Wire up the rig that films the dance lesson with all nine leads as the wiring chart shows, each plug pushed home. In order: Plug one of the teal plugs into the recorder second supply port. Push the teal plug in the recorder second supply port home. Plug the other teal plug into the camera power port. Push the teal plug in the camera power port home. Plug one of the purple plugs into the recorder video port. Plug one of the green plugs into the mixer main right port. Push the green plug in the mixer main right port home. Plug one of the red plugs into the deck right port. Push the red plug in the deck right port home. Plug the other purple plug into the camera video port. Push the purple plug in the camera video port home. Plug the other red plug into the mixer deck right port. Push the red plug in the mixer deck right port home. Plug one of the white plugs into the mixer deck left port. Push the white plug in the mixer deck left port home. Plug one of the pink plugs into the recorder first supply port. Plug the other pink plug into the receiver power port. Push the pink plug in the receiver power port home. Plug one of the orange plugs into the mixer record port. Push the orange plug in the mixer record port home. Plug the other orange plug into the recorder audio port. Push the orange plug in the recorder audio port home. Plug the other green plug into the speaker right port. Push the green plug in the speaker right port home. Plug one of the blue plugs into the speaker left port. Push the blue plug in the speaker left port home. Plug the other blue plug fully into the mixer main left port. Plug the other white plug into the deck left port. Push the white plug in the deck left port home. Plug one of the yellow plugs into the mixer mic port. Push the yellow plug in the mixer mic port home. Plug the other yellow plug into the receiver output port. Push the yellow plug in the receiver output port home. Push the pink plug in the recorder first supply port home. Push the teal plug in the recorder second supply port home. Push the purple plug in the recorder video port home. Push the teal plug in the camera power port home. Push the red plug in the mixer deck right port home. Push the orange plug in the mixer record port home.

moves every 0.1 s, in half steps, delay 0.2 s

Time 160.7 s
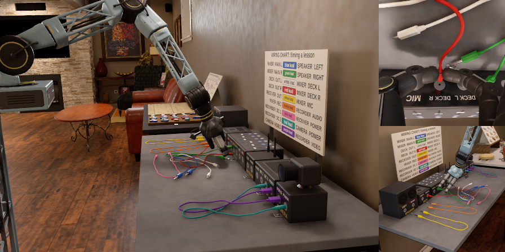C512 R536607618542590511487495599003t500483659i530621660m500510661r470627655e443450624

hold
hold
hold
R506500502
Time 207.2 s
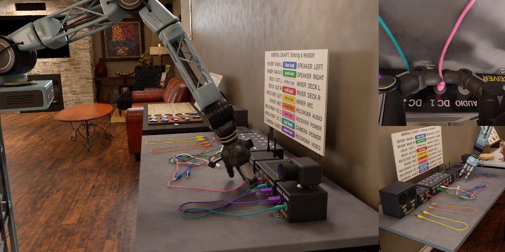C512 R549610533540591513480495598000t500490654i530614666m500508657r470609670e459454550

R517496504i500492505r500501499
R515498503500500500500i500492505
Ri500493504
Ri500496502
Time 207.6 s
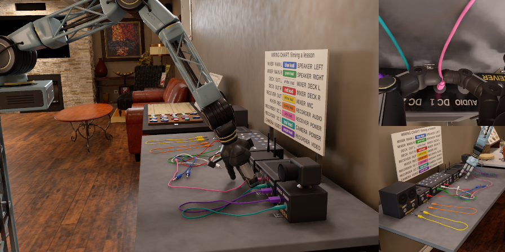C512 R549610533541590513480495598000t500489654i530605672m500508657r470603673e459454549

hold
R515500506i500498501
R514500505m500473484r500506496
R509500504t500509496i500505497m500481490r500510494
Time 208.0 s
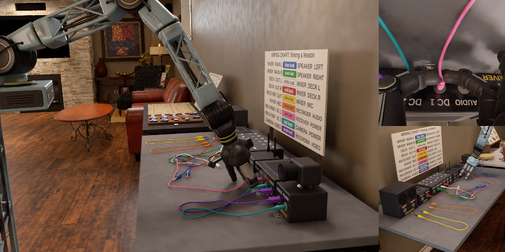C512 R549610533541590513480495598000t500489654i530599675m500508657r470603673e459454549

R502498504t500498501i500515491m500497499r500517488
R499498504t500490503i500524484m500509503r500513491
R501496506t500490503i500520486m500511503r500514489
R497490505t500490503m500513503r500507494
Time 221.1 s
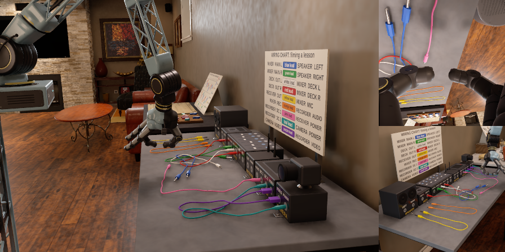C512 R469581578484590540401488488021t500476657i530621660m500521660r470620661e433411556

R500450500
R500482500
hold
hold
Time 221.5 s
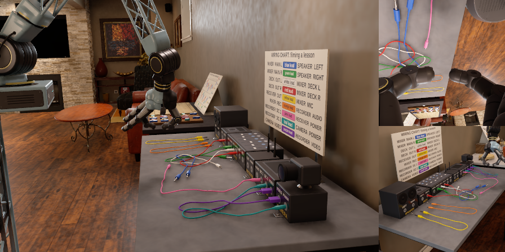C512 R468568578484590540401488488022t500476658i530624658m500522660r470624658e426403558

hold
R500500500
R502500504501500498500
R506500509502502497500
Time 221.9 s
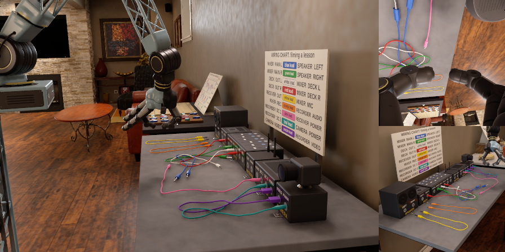C512 R469568578484590540402488487022t500476658i530623658m500522660r470623658e426404558

R509498511503504495500
R514498515505504493500
R516498519506504492500
R518496523508506489500
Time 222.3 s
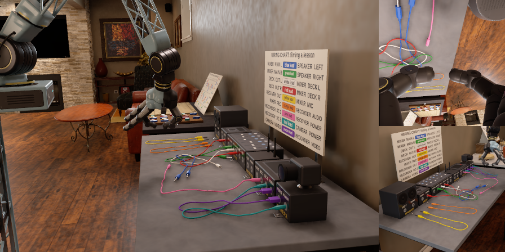C512 R470568580487590542401491489022t500476658i530623658m500522660r470623658e426403557

R521494522506506487500
R523492523508508486500r500502498
R527492524508510486500
R530492523508510486500
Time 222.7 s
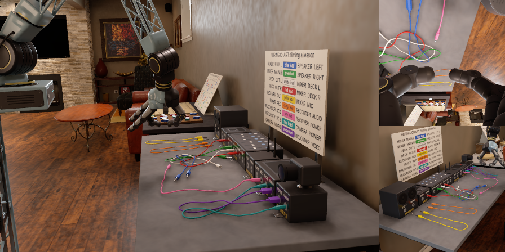C512 R475567585496588546400499493022t500476658i530623658m500522660r470623658e424403554

R530488523507510483500
R529486521505512482500
R529484518504514483500
R528484515503514485500
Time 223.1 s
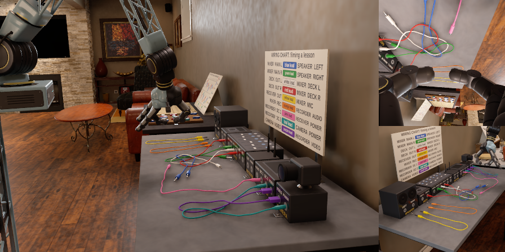C512 R481565590509586550401510500022t500476658i530623658m500522660r470623659e423402549

R526484511502516487500
R523484506500516486500
R519484504499516487500
R516484501497516490500e482494470
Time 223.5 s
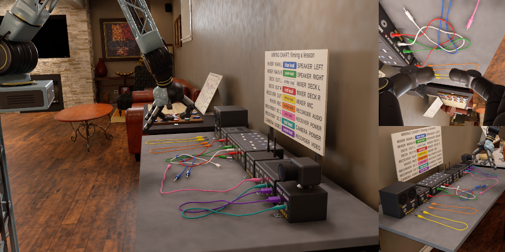C512 R487562593523584550403520511022t500476658i530623658m500522660r470623659e420401544

R510484500496516492500e482492470
R503484495496516495500e482492470
R499490492494514498500e483496471
R500500490493512500500e490504469
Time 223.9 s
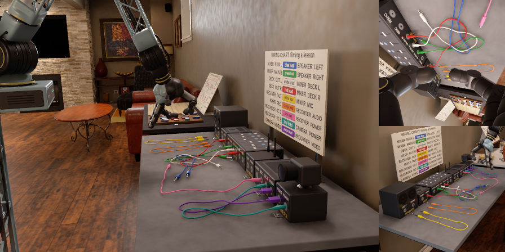C512 R490558593534583544406527521022t500476658i530623658m500522660r470623659e416399538

R504512488492510501500e504514466
R506524487491508506500e515524464
R504530488491506509500
R500530490492504511500e519532462
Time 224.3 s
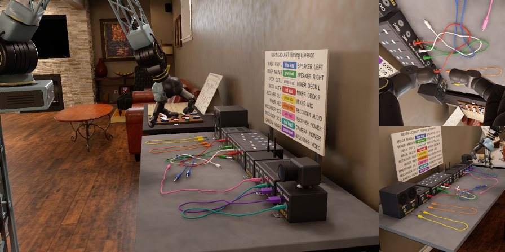C512 R491559590537585537408527528022t500476658i530623658m500522660r470623659e417402531

R491528496495502514500e519534455
R486524495497500515500
R482522502499500516500e515530462
R478518507499498516500e514530466
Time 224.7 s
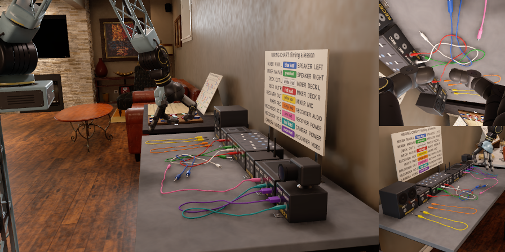C512 R490566588530590532406520529022t500476658i530623658m500522660r470623659e420408523

R478514511501496516500e511530466
R476510513504496515500e510530465
R474508516506496516500e509528467
R476502517506496516500e507526469
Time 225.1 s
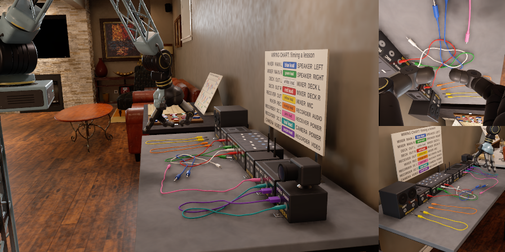C512 R485569590518593532404510527022t500476658i530623658m500522660r470623659e423414516

R476500517507494515500e505526469
R479498517508494513500e502524472
R480496518509494511500e503522475
R484496516508496510500e503520478
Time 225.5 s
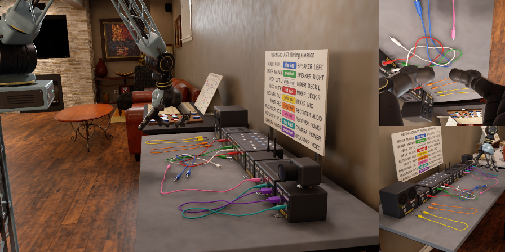C512 R479570594507593537403498524022t500476658i530623658m500522660r470623659e424419510

R486494512506496509500e502516480
R488496511507496507500e501514484
R491496509e501510488
R495496507503498502500e501508491
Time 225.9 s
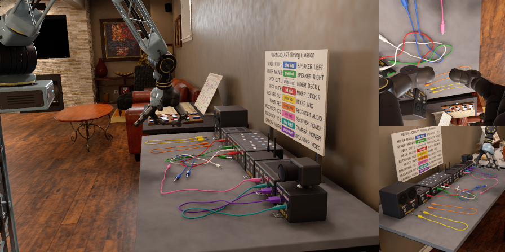C512 R476568597500591541403490521022t500476658i530623658m500522660r470623659e424422507

Re500506493
R497500500502500501500
hold
hold
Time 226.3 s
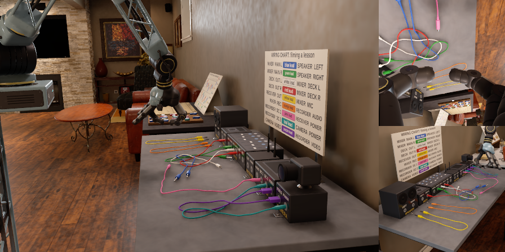C512 R475568598498590543403488519022t500476658i530623658m500522660r470623659e424423506

hold
R500552500
R500606500
R502630501
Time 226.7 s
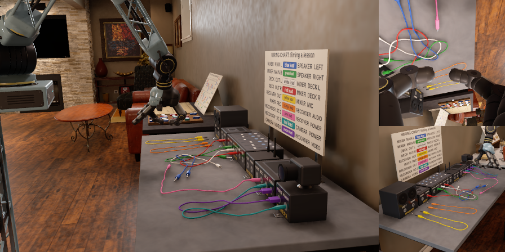C512 R475568598498590544403488519022t500476658i530623658m500522660r470623659e426425506

R500622500e566574524
R497608500e556566527
R500592500498500499500e546558525
R501554498
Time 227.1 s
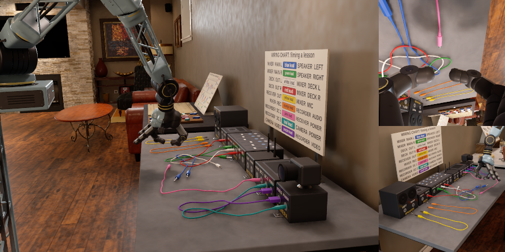C512 R475594598497590544403487519022t500476658i530623658m500522660r470623659e440442508

R498518499
hold
hold
R498522506
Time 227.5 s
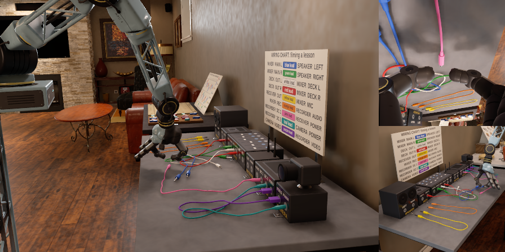C512 R475604598497590544403488519022t500476658i530623658m500522660r470623659e443447510

R494542513
R494546513
R496538509500498500500
R496530502
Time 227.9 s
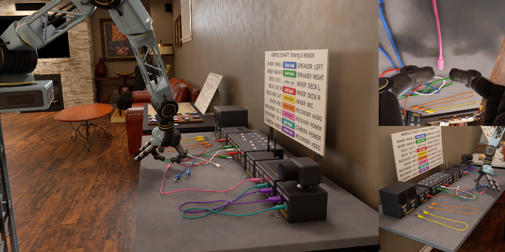C512 R474610600497590544403488519022t500476658i530623658m500522660r470623659e447452513

R499524502
R502514501
hold
R497506500t500498503
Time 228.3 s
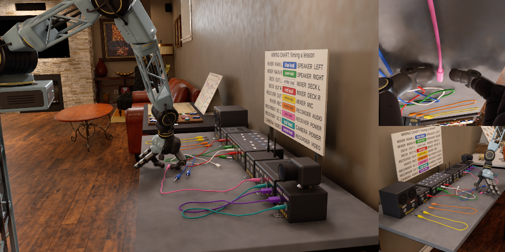C512 R474615600497590544402488518021t500478656i530623658m500522660r470623659e449455514

hold
Rt500499503m500498500r500502498
R499504502t500503502m500495500
R498504503
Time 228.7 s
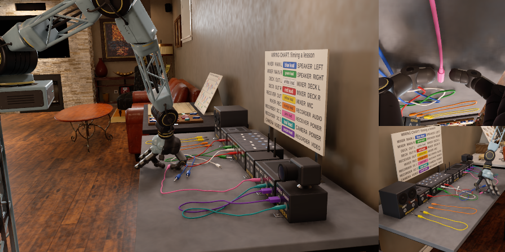C512 R474615600498590543402489518020t500478656i530623658m500522660r470623659e449455515

Rm500495500
Rt500502502m500495500
Rt500502502m500495500
Rm500495500
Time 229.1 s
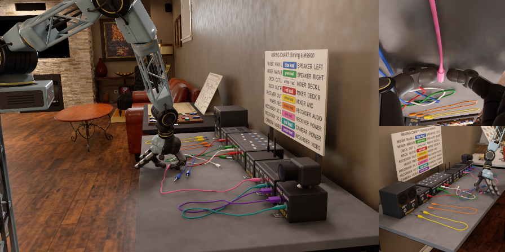C512 R474615601497590543402489518012t500481656i530623658m500516660r470622660e449455515

Rt500503501m500495500
Rt500500501m500498500
Rt500501499i500500499m500495497r500501499
R497504500t500502499i500499501m500494496
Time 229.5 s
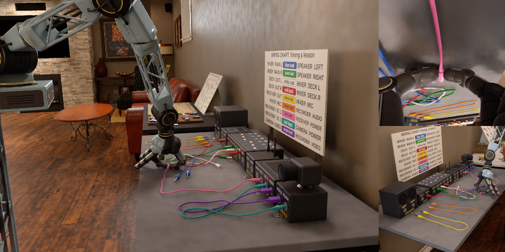C512 R474615601497590543402488518005t500483657i530623658m500512661r470622660e449455515

R499498502i500499501m500494497r500499500
R499490502i500500499
R500484500t500503499i500499500m500494497r500500499
R500478500t500505498i500498501m500494497r500502499
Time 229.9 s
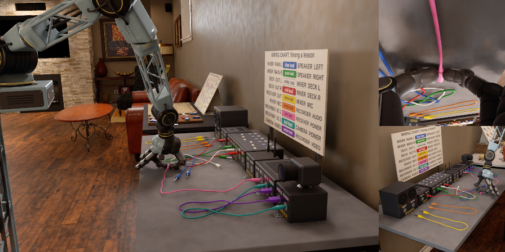C512 R474615601497590543402488518005t500483657i530621660m500511660r470619662e449455515

R500476500i500493505m500493497r500501499
R500476500t500506497m500492496r500500499
R498486499t500506497i500493505m500491495r500498502
Rt500507497i500494504m500490495r500493505
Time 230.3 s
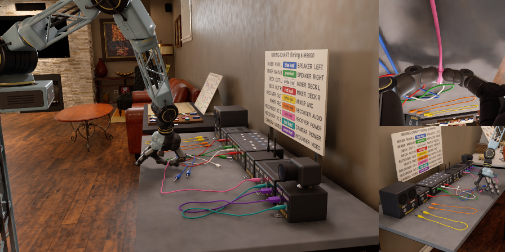C512 R474610601497590544402488518004t500483658i530617663m500511660r470617664e447451514

R499500502i500493504m500489494r500492505
Rt500508496i500493504m500488494r500494504
R500498500i500494504m500487493r500494504
R513484492500504500500t500509495i500495503m500486492r500493504
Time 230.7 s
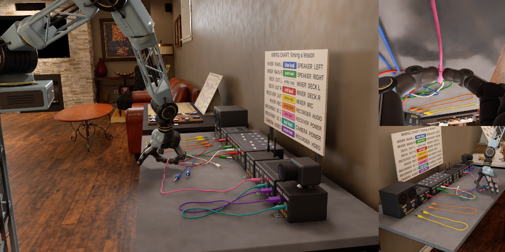C512 R474609601497590544402488518004t500483658i530609668m500511660r470609669e447450514

R527464482500508500500i500495503
R543444469500516500500t500510494i500493504m500485491r500495503
R558436460501522498500r500494503
R567448457500532497500t500511494i500494503m500484491
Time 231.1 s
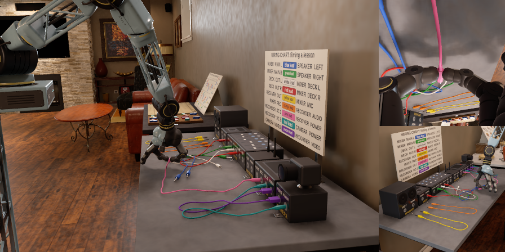C512 R477604598499590544403488522004t500483658i530602672m500511661r470602673e443446510

R569468453500542497500t500511493m500483489r500497501
R567486457500546497500t500512493i500499501m500482489r500498500
R563494456500546497500i500502499r500501499
R560500459497548498500t500513492i500504498m500481488r500503499
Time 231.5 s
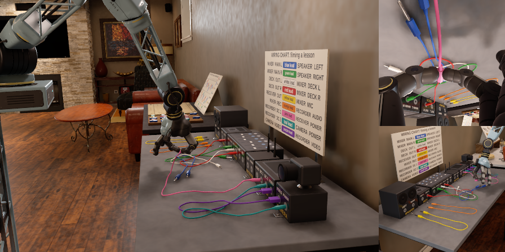C512 R492595589511590542412489546004t500483658i530596675m500511661r470598675e438438510

R562500460497548498500i500504498m500480487r500505498
R562498460498548496500i500504498r500504498
R562498458498548496500t500514491m500479486
R562500460495546497500i500502499m500478486
